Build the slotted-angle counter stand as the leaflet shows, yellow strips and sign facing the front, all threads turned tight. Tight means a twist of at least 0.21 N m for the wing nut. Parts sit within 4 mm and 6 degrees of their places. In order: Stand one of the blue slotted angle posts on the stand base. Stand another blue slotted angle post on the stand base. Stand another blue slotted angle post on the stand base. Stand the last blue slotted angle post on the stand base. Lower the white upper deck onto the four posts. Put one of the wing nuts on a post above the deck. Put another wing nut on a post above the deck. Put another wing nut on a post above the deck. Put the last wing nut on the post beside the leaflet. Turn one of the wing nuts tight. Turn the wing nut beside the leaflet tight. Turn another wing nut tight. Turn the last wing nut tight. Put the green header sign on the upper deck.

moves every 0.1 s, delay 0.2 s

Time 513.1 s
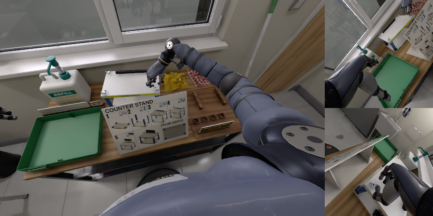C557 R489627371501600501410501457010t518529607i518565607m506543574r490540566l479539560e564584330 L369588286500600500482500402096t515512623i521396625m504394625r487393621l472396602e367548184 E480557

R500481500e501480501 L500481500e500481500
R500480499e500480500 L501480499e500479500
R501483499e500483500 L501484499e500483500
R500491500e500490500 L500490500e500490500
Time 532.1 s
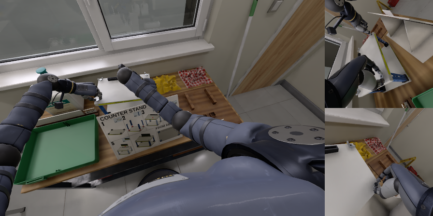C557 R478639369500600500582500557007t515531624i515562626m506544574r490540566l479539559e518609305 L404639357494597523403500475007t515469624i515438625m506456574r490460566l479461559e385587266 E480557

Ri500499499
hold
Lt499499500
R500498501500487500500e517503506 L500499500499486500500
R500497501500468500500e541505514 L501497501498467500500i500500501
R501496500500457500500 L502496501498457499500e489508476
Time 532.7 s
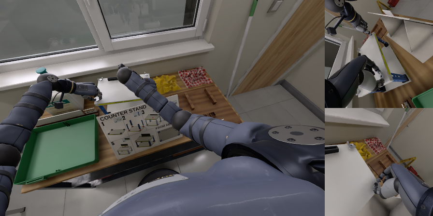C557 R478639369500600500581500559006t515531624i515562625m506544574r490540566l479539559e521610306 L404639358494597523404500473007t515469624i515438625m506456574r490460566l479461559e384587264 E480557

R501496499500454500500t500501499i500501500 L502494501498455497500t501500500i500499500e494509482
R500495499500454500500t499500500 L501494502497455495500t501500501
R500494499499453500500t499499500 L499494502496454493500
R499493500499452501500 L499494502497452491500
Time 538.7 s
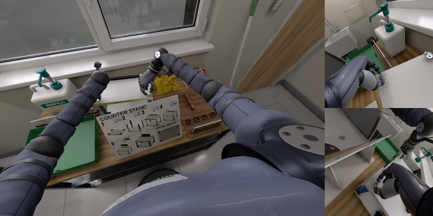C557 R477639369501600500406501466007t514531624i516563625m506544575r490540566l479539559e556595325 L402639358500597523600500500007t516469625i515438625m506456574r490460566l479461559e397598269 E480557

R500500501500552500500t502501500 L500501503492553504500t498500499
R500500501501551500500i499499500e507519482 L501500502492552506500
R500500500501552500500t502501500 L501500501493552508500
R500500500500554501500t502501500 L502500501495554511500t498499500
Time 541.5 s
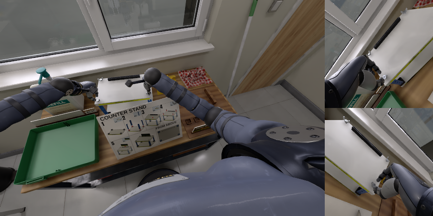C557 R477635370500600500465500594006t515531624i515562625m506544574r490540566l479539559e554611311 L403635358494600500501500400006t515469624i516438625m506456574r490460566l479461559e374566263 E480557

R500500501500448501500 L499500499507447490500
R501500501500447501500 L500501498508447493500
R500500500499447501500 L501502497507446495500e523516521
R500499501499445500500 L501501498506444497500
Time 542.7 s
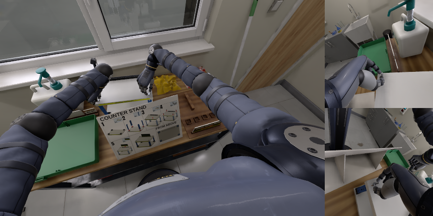C557 R477637369499600500440499420006t515531624i515562625m506544574r490540566l479539559e537584330 L403638357487597519583500555006t515469624i516438625m506456574r490460566l479461559e407581286 E480557

hold
hold
R500501500 L499501501
R500501499 L499500501
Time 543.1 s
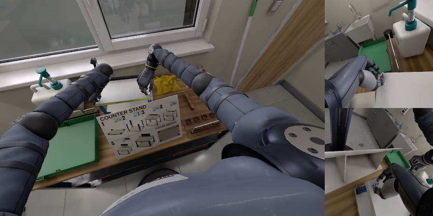C557 R477637369500600500440500420006t515531624i515562625m506544574r490540566l479539559e537584331 L403637357487597519583500555006t515469624i516438625m506456574r490460566l479461559e406581287 E480557

R500501499
hold
hold
R500503501500522500500 L499504500501522500500
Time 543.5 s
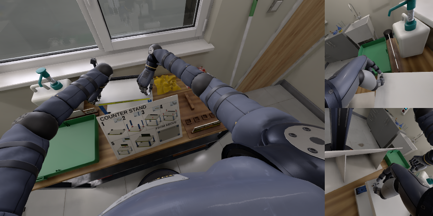C557 R477638369500600500440500420006t515531624i515562625m506544574r490540566l479539559e537584331 L403637357487597519583500555006t515469624i516438625m506456574r490460566l479461559e407581287 E480557

R500506501500544500500 L498506500501544500500
R502505499500554500500e555530484 L497505498499553500500e450496465
R500501499500555500500 L498501499497555500500e454488466
R500501499500555501500e535531474 L498501501495555501500
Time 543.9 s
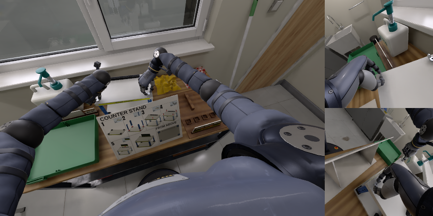C557 R477639369501600500409501459007t514531624i515562625m506544574r490540566l479539559e552593327 L403639358498597523600500507007t515469624i515438625m506456574r490460566l479461559e393581278 E480557

R500501500500555501500i500501500e519537468 L499501502493554502500
R500501501500554500500t502501501 L500501502492554504500i500500501
R500501501501554500500e500525476 L500500502492554507500e482483485
R500500500501554500500 L501500502493553510500
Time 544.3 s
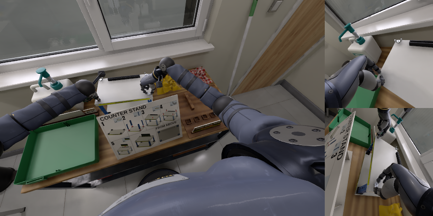C557 R477639369500600499404501528007t514531624i515562625m506544574r490540566l479539559e561603318 L403639358508599512581500441007t516469624i515437625m506456574r490460566l479461559e381576269 E480557

R500500500500553500500 L501500502495552511500t498500500
R500500501501551500500 L501500501497550511500i500502499e492479497
R500500500501545499500t502501499i499500500 L500500500500545509500t497500500
R500500499500539499500e470505493 L500499500502539508500
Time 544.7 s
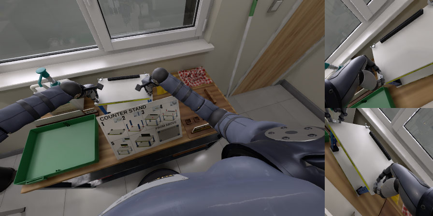C557 R477639370499600499451500587007t514531625i516563625m506544574r490540566l479539559e557612309 L403639358497600499516500401008t516469624i515436626m506456574r490460566l479461559e375569264 E480557

R500500499500537499500e475496503 L500500500502536507500
R500500500500535499500i500499500e476493507 L500500500502534506500
R500500500500532499500 L500499500503532504500i500502499
R500500500500531499500t503502500 L499499499503531504500t497499499
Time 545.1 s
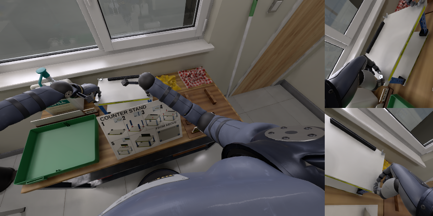C557 R477639369499600500513500599007t515531624i515563625m506544574r490540566l479539559e543615307 L404640358485599507454500411008t516469625i515437626m506456574r490460566l479461559e374563264 E480557

R500500499500531499500 L499499499503530503500e503521497
R500500499500531499500 L499499500502530502500e507528498
R500500500500530499500e471489503 L499500500501530501500t497499500e512530503
R500500500499530499500e475485508 L499500500501530500500e516526509
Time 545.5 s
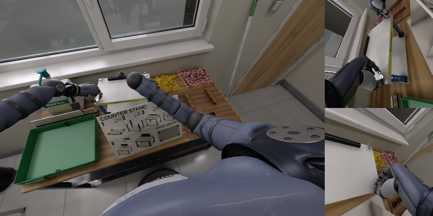C557 R478639369499600501556500583007t516531625i515562626m506544574r490540566l479539559e530613306 L404639358486597518420500440007t515469624i515438625m506456574r490460566l479461559e375570263 E480557

R500499501500525500500t501502499e473490500 L499500500501526500500e516520511
R500499500500501500500e496500498 L500499501500502500500
R500498499500475500500e524508501 L501498501498475499500
R501497499500463500500 L501496500498462499500i499500501
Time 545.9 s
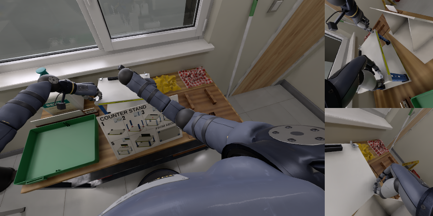C557 R477639369499600500578500562006t516532624i515563626m506544574r490540566l479539559e522609307 L403639358492597523405500469007t514469624i515438625m506456574r490460566l479461559e379578265 E480557

R501496499500461500500 L503494501498461497500i500499501
R501495500500461500500t500499501 L502494502497462496500t501500500e496503491
R500495501500461500500t499499501 L501496502496461495500t502500500e503517493
R499495501500457500500 L499495502497456493500e511532494
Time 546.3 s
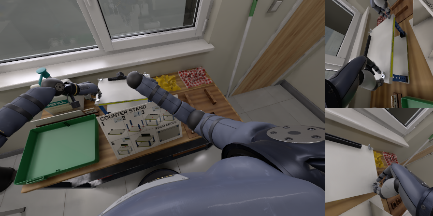C557 R477638370500600500536500593005t516533624i515562625m506544574r490540566l479539559e534613308 L403638358485598514434500425006t512468624i515438626m506456574r490460566l479461559e375576260 E480557

R500494500500452500500t499499500 L498493502498451491500e519539496
R501495500499447501500e541490508 L497495500499447488500e521534500
R501497500499444501500e537486511 L497498500501443487500
R500499500500444501500 L497500499503443488500
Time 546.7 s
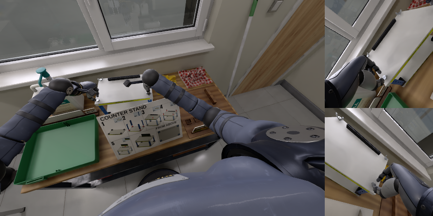C557 R477636369501600500471500596006t515532625i515562625m506544574r490540566l479539559e551612310 L403635358493600501494501400006t514468624i516438626m506456574r490460566l479461559e379587257 E480557

R499499501500445501500 L498501499506445489500
R499499501499446501500 L498502498507446491500
R500499501499447501500 L500502497507446494500
R500499501499446501500 L501501497507445496500e535511524
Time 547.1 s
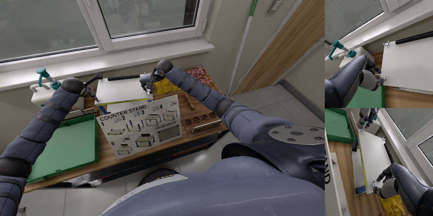C557 R477635369501600501410501544007t515531624i515562625m506544574r490540566l479539559e563604316 L403635358509599509569501428006t514468624i516438626m506456574r490460566l479461559e387597259 E480557

R500499500499444501500 L503502497505443498500
R499501500499444501500 L503503498503443500500e542495538
R499505500499446500500 L504507499500446500500
R499507500499454500500 L502508500499454500500
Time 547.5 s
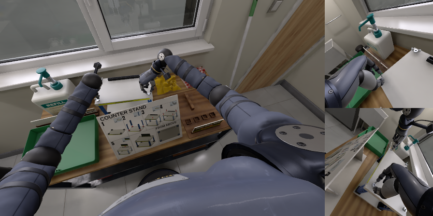C557 R477636369500600500406500465007t515531624i515562625m506544574r490540566l479539559e556595325 L402635358501597524600499501006t514468624i516438626m506456574r490460566l479461559e402602268 E480557

R499507499500490500500 L502510499498490500500
R500507499500530499500 L499508498499530501500
R502505499500551499500 L498505497499551500500
R501501499500556500500 L500501498497556500500
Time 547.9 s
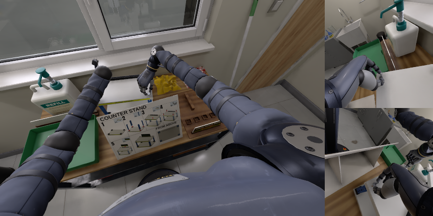C557 R477639369500600500425500434007t515531624i515562626m506544574r490540566l479539559e541587329 L403639357492597522593500536007t514468624i516438626m506456574r490460566l479461559e416599279 E480557

R500501499500557501500e536532473 L499501501494557501500t499500500i500501499
R500501501500557501500t501501500e521536468 L499502503492557503500
R500501501501557500500 L500501503492556505500
R500500501501556500500e498526474 L501500502492556507500t498499500e469480486
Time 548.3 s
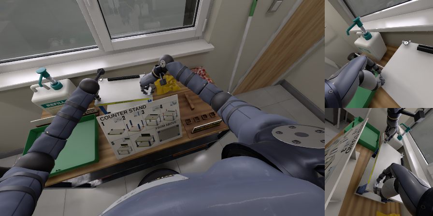C557 R477639369500600499402500519007t514530624i515562626m506544574r490540566l479539559e560604318 L402639358508599514586501448008t516469625i515437625m506456574r490460566l479461559e394601262 E480557

R500500500501556500500 L502501501493557510500
R500500500501557500500 L501501500495557512500t497499500i500502500
R499500501501556500500t502502500 L501501500497554512500
R499500500500552500500e464507492 L500501499500551511500t496499499
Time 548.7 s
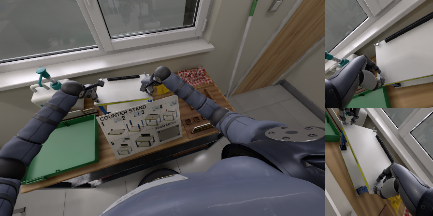C557 R477640369500600499439500579007t514531624i515562626m506544574r490540566l479539559e558612310 L403639358500600500529500404008t517469625i515436625m506456574r490460566l479461559e385595258 E480557

R500500500500549499500e471494507 L501501499502548509500i500503499
R500499501501547499500e468491509 L500500498503546507500i500504499
R500499501501545499500 L500500498504545506500
R500500500500543499500 L498500499504543504500i500504499
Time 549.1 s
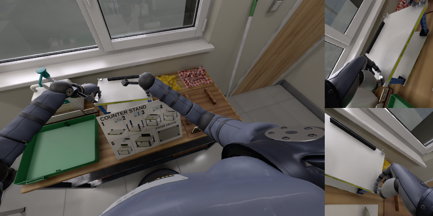C557 R477640370499600500517500599007t514531625i515562626m506544574r490540566l479539559e542614308 L404640358485599508450499413008t515469624i515436626m506456574r490460566l479461559e379587257 E480557

R500499499500542499500t503502499 L498500499503541502500
R499500499500540499500e463486503 L498499500502539501500
R499499500500531499500e469487501 L499499501502531500500t497498500i500504499
R500498501500501499500e498498502 L500498502500502499500
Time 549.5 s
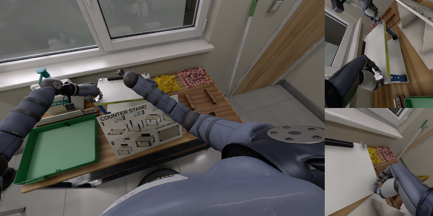C557 R478640369499600500571500571006t515532624i515563626m506544574r490540566l479539559e525611307 L403640358489597521410499457008t515469624i515437625m506456574r490460566l479461559e381586262 E480557

R500497500500472500500e528508503 L501497502499473499500t498498500
R502496499500459500500t501501500 L501495500498459499500
R501494499500457500500 L503493501497457497500e498511485
R500495500500456500500t499499500 L502493503497457495500i500498501e509523491
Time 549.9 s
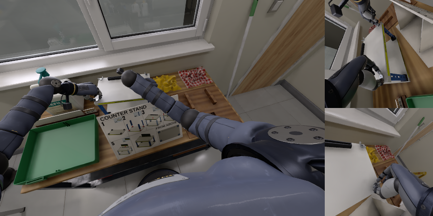C557 R478639370500600500552500586005t517532624i515562625m506544574r490540566l479539559e532612308 L403639358485598517423499437005t513468624i516440625m506456574r490460566l479461559e379585259 E480557

R500495501500455500500t498499500 L499495503497455493500t501500500e511522495
R500495501500453500500e541498505 L498494502497452491500t502501500
R500494500500450501500 L498494501498449489500
R500496499499445501500 L498496500500446487500
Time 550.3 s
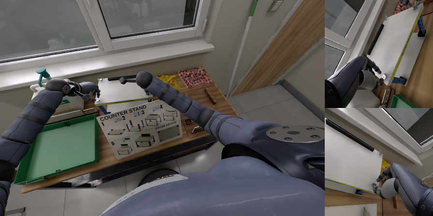C557 R477637369501600500496500600006t516532624i515562625m506544574r490540566l479539559e545613309 L403636358487599504469500405005t513468624i516439626m506456574r490460566l479461559e382592256 E480557

R500498500499443501500 L498499499502443487500
R500499501500445501500 L498502499505444488500
R500499501500446501500 L498502498506445490500
R500499501499446501500 L499502497507446493500
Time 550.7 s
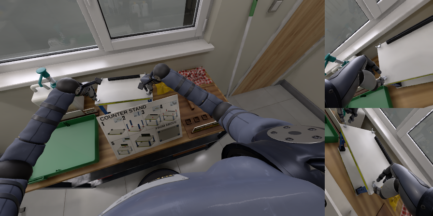C557 R477636369501600500426501567006t515532624i515562625m506544574r490540566l479539559e561607314 L403635358505600503547500412006t515469624i516438626m506456574r490460566l479461559e388598258 E480557

R499499501499447501500 L501501497507446495500e534512521
R499499500499445501500 L502502497506444497500
R499500500499443501500 L503502498504442499500
R499503500499445501500 L504505499501445500500
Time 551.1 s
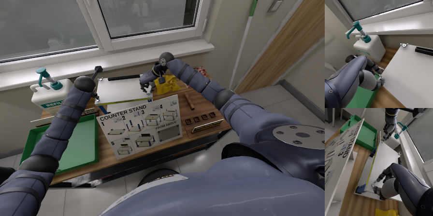C557 R477635369501600500400501494006t515532624i515562625m506544574r490540566l479539559e561598322 L402635358506598521596500472007t515469624i516438626m506456574r490460566l479461559e400605263 E480557

R499507500499448501500 L504508500499448500500
R500508500500473500500 L503510499498473500500
R500507500500515499500 L501510498498515500500i499499500
R501506499500545499500e547525487 L498509496498545500500
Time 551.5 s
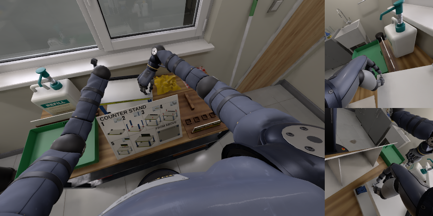C557 R477637369499600499432499427006t515532624i515562625m506544574r490540566l479539559e542587330 L403636358490597523589499546007t515469624i516438626m506456574r490460566l479461559e419602278 E480557

R501502498500555500500 L500503497498555500500
R501501499500556500500 L500501499495556501500i500501499
R500501501500555501500t501500501 L499502502493554502500e459496472
R500501501501553501500 L499502503492552503500t498500500
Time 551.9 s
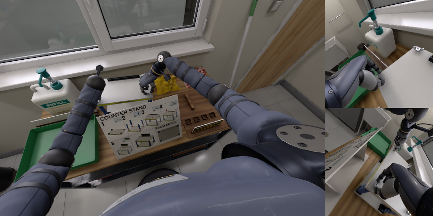C557 R477640369501600500402501480007t514531624i515562626m506544574r490540566l479539559e554594326 L402639358503598522599500485007t516469624i515437626m506456574r490460566l479461559e410608268 E480557

R500500500501551500500 L499501501492552505500t496500500
R499500500500551500500t502500500e498520483 L499501499492552508500t494500500
R499500500500554500500t501500500 L499501499494554511500t493501500
R500500500500557500500 L499501499495556512500t492501500
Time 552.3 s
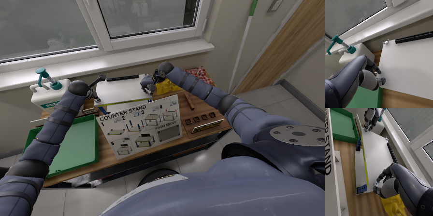C557 R477639369500600500416500554007t515531625i515563626m506544574r490540566l479539559e565601318 L403639358507600506561500420006t520468624i515438625m506456574r490460566l479461559e395604259 E480557

R500500500501556500500 L499501499498556512500t493501500
R500500501501554499500 L499500499501554511500t493502500
R501500500500551499500 L499500498503551509500
R500500499500548499500 L498500498504548507500
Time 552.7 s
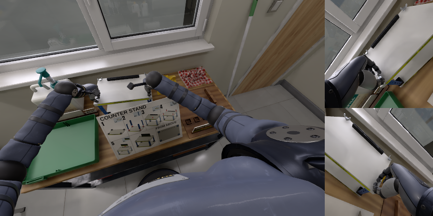C557 R477640369499600500481500598007t515531625i515562626m506544574r490540566l479539559e556611311 L404640358490599501484500401005t516467624i515438625m506456574r490460566l479461559e385596257 E480557

R500500500500546499500 L496499499504546506500t493503500
R500500500500546499500t500501499e454491499 L495499500504545504500
R499500500499545499500 L495499501503545501500
R499500501500539499500e454488493 L495499502502540500500t490504500
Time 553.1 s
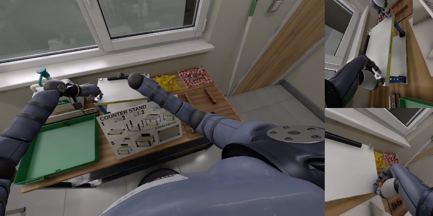C556 R477639370499600500549500587007t515530625i516562625m506544574r490540566l479539559e535613308 L404640358485598516424499435005t518467624i515438625m506456574r490460566l479461559e382591258 E480557

R498501501500523499500 L496499504502524499500t489505500
Lt488505500
Rt501501500i499500499 Lt487506500
Lt487507500
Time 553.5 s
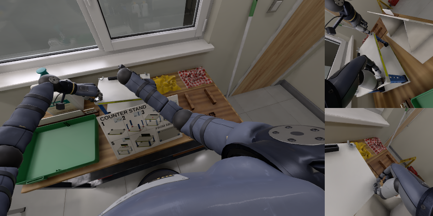C557 R478640369500600500583500556007t514531624i515563626m506544574r490540566l479539559e519609307 L404640357494597523403500474004t519466624i515438625m506456574r490460566l479461559e385588265 E480557

Lt487507500
Rt502501500 Lt486507500
hold
L497499504t486507500
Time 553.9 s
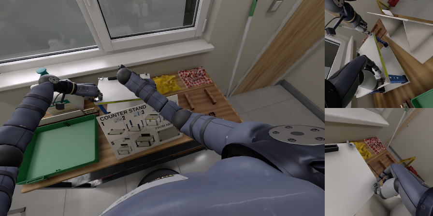C556 R477640370500600501583500556007t514531624i515563625m506544575r490540566l479539559e518609307 L404640357494597523403500475005t517467624i515438625m506456574r490460566l479461559e385588266 E480557

Lt486508500
Ri499499500
hold
hold
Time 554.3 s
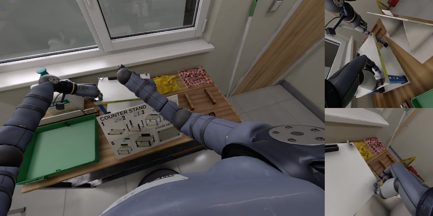C556 R477640370500600501582500557007t515531624i515563625m506544575r490540566l479539559e518609307 L404640357494597523403500475006t515468624i515438625m506456574r490460566l479461559e385588266 E480557

R499499502500481500500i499499500e522506506 L497498505499481500500t487508499
R499498502500462500500 L497497506498462500500
R501498501500454500500i500499500e548511506 L498495505498454499500i500499501e490508478
R500496500500454500500t499500500 L498492504498454497500t490508500
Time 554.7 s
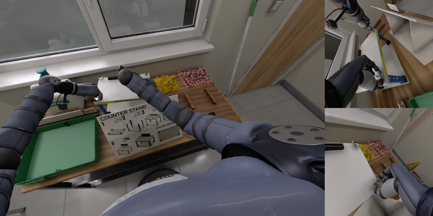C557 R477639370500600501571499571006t516532624i515562625m506544574r490540566l479539559e522609307 L404640357490597520410499457006t513468624i515439625m506456574r490460566l479461559e385589264 E480557

R499494500500454500500i500501500 L498491504497454495500t493505500
R499494500499452500500i500501500 L497492504497452493500t498501501
R499494500499450500500 L496492504498449491500t508496501
R500495500500447501500 L497495502499447488500t510494500
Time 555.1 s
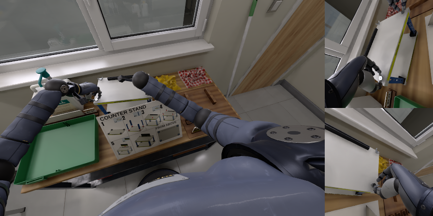C557 R477637370500600500510500599006t515532624i515562625m506544574r490540566l479539559e541613309 L404637358486599506456499410014t504476624i516437626m506456574r490460566l479461559e381591257 E480557

R500497500500444501500 L498497501501444487500t510494500
R501499500499443501500 L498499499504443488500
R500499500499445501500 L499500498506444489500
R500499501499446502500 L499502498507446491500
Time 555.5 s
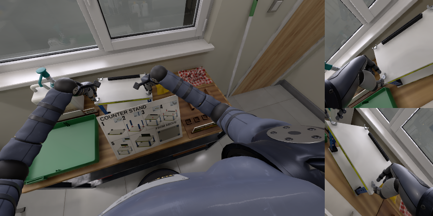C557 R477636369502600500428501570006t515532624i515562625m506544574r490540566l479539559e562606315 L403635358504600502543500410008t514470624i516437626m506456574r490460566l479461559e388599258 E480557

R499499501499446502500e492482517 L500502498507447493500
R500499501500446501500 L501501497507446496500
R499499500500444501500 L503501498506443498500
R499500500499443501500 L504502499504443499500e545495538
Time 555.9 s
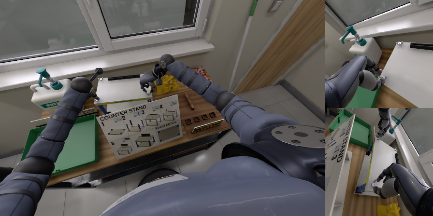C557 R477636369501600500400501508006t515532624i515562625m506544574r490540566l479539559e563600321 L402635358508598517591500458007t515469625i516437626m506456574r490460566l479461559e398605262 E480557

R499504499499446501500 L504506500501446500500e544484541
R500507499500452500500 L503509500499452500500t500498500i500502500e541478540
R500508500500486499500 L503510499498486500500t500496499i500506499e515494513
R500508501500527499500e527515493 L501511498499527500500t501490497i501511496m500501498r500500498l500500498e481516477
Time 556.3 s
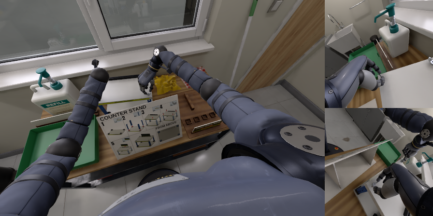C557 R477637369500600500425499434006t515532624i515563625m506544574r490540566l479539559e546590329 L402637358492597523593499537007t515469624i516437626m506456574r490460566l479461559e416604275 E480557

R501507500500550499500 L498510497498550500500t502486496i503516495m500500497r500500497e461522459
R500502499500556500500 L499504499496556500500t502490497i502510497m500500497l501500497e456512460
R499500499500556501500i500499500e538531474 L499502501494557501500i501504499m500500497r500500497e457501466
R500500501501555501500t501500500e520537468 L500502502492556502500t500499499i500502499m500500497r500500497l501499498
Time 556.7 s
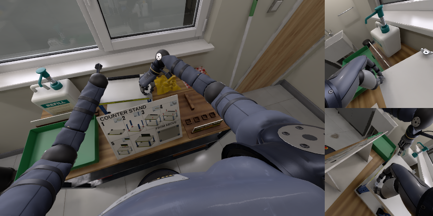C557 R477640369501600499406501466007t514531624i516563625m506544574r490540566l479539559e551592327 L402639358500597523600500500000t516460622i517448623m506456572r490460564l478461558e412606271 E480557

R500501502501554500500 L501502503491555504500t499502500i499499500m500500497l500500498
R500501502500554500500i499499500e502525476 L502502502492555507500t499503501i499497501m500500497r500499497l500500498
R500500501501554500500t502501500 L503502502493556509500t499504502i499496502r500499499l500499498
R500500501501556500500 L504502501494558512500m500501500l500499500
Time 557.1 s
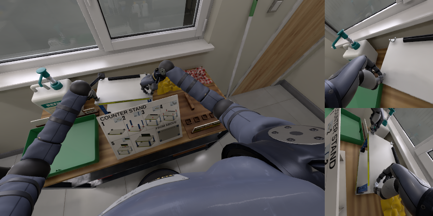C557 R477640370500600499415501553007t514531624i516562625m506544574r490540566l479539559e561608314 L402639358506600506562501421000t516461622i517447623m506456568r490460560l479461555e393603259 E480557

R500500501501557500500t502501500 L504503501496558513500m500500502r500500502l500500502
R500501501500555499500t502501500 L504503499499555511500m500500503e479476497
R500501500500551499500e463501499 L503504498501552509500m500500503r500500503l500501502e483478498
R500500501500548499500e465494506 L502504498503549508500i500498500l500500502
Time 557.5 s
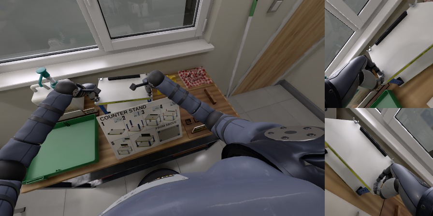C557 R477640370499600500471500596007t514531624i515562625m506544574r490540566l479539559e553614308 L403639359491600501494500400000t516465624i516445625m506456568r490459561l479460555e385596257 E480557

R501500501501546499500i499500500 L502504498503546506500t499500500m500500502r500500502
R500500500500544499500t502502500 L501504498503543504500
R500500500499542498500t502502500e458489500 L501503499503537502500r500500501
R499500500499540498500e465482507 L500503499502531501500m500500501l501501501
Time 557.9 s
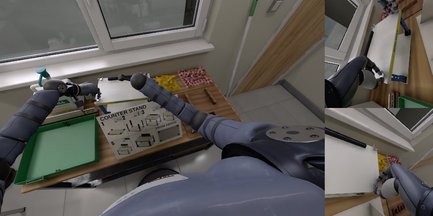C557 R477640370498600501539500592007t515531624i515562626m506544574r490540566l479539559e538614307 L403639358484598514432499427000t516465624i516444624m506456571r490459563l478460557e380589258 E480557

R500500500500535499500e465485501 L500503500501530500500
R501500500500521499500 L501503500500534500500r500500501
L500503500499537500500
Rt502502500 L501503501498533500500
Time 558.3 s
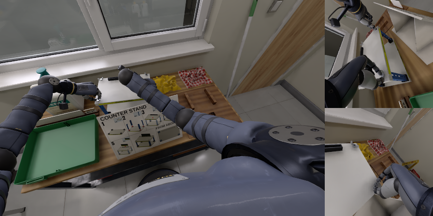C557 R477640369499600500582500557007t515531625i515562626m506544574r490540566l479539559e520609307 L403639359493597524404500472000t516465624i516444624m506456572r490459564l479461558e385586266 E480557

R500500501500497500500 L502502501498522500500
R500499501500483500500e520505506 L502502499499499500500t499500500i500499500
R500498500500468500500 L502501498501477500500t500501500
R500497500500461500500i500500499 L502499497501466500500t500502500i499496501
